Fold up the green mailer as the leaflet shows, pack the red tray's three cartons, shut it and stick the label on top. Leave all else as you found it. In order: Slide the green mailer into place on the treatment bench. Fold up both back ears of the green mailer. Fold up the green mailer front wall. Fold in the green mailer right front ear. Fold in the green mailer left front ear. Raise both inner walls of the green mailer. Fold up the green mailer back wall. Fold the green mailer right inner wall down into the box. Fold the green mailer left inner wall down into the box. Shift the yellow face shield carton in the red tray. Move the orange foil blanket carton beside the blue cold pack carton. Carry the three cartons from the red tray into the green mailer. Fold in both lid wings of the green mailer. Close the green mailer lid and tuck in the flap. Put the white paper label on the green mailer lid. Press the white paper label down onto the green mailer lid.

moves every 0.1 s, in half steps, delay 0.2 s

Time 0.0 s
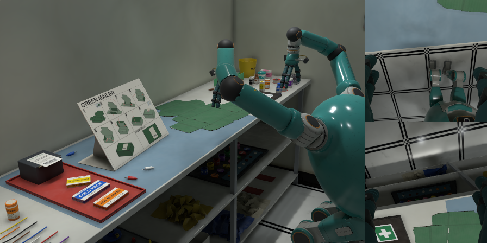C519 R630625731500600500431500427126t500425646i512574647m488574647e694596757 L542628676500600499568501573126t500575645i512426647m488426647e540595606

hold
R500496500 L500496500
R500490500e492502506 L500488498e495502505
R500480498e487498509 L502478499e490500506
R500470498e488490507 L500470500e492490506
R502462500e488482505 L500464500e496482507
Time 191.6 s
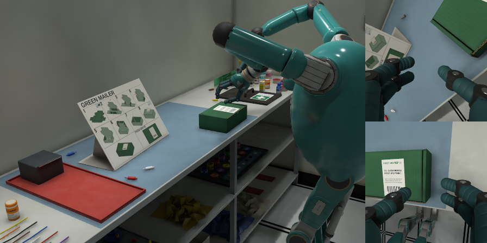C519 R570623753464593494547523585040t500471646i512528647m488528647e661541755 L539627679435570530575566510032t500525646i512476647m488476647e535546614

hold
hold
hold
hold
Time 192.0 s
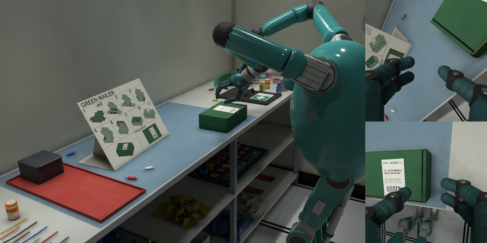C519 R570623753464593495547523585040t500471646i512528647m488528647e661541755 L539626679435570530575566510032t500525646i512476647m488476647e535546614

hold
hold
hold
hold
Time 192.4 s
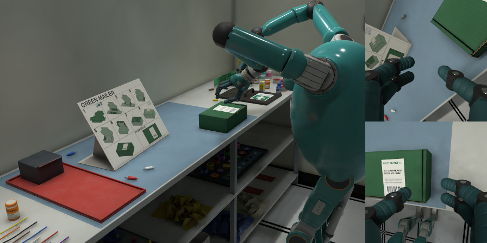C519 R570623753464593495547523585040t500471646i512528647m488528647e661541755 L539626679435570530575566510032t500525646i512476647m488476647e535546614

hold
hold
hold
hold
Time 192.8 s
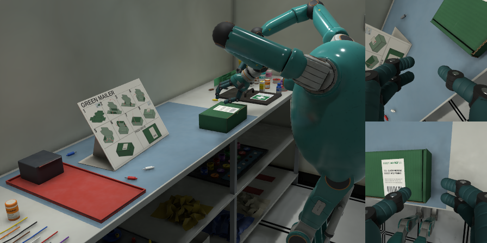C519 R570623753464593495547523585040t500471646i512528647m488528647e661541755 L539627679435570530575566510032t500525646i512476647m488476647e535546614

done
